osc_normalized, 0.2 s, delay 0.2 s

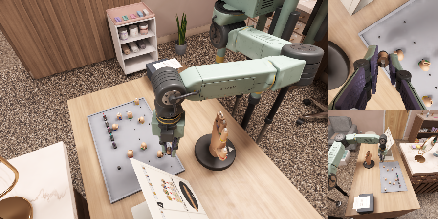R 653 284 100, 1 0 -100, 82 -57 1, 15. Base. Camera 815 594 658, -30 -61 -74, -88 47 -3

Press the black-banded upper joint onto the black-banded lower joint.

[-0.218, 0.011, 0.175, -0.003, 0.005, 0.049, 1.00, 0.000, 0.000, 0.000]
